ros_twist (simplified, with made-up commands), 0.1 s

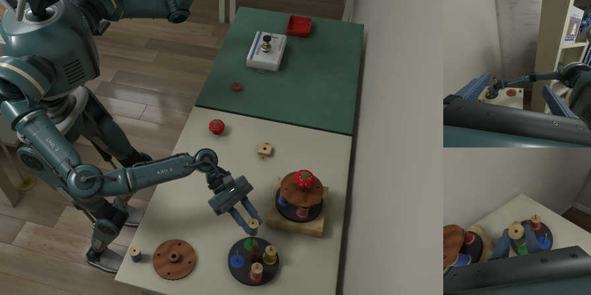R 719 -303 962, 74 -43 -53, -50 -87 0, 28. L 404 157 1335, 10 -99 -7, -97 -8 -23, 110. Base. Camera 800 -884 1947, -18 63 -76, 96 27 0

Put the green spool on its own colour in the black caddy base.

right_twist: {linear: {x: 0.000, y: 0.000, z: -0.041}, angular: {x: 0.04, y: 0.01, z: 0.00}}
right_gripper: {position: 0.000}
left_twist: {linear: {x: 0.000, y: 0.000, z: 0.000}, angular: {x: 0.00, y: 0.00, z: 0.00}}
left_gripper: {position: 0.110}
cmd_vel: {linear: {x: 0.000, y: 0.000}, angular: {z: 0.00}}
